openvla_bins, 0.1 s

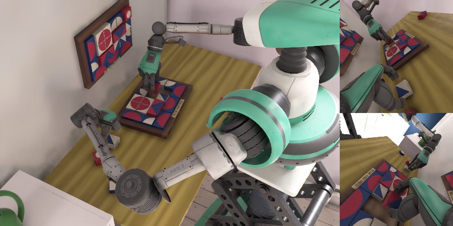R -66 -115 1462, 0 70 72, -36 67 -65, 39, tips 15 19 124, 23 72 126, 6 72 125, -10 43 56, -22 42 51. L -213 77 1305, -2 70 72, -35 67 -65, 56, tips 15 -11 124, 24 -82 125, 7 -82 126, -10 -40 66, -21 -39 59. Base. Camera 1045, 1 -70 -72

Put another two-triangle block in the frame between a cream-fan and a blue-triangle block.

128 128 128 128 128 128 63 128 128 128 128 128 128 128 128 128 128 128 128 128 128 128 128 128 128 128 128 128 149 128 128 128 128 128 128 128 128 128 128 128 128 128 128 128 128 128 128
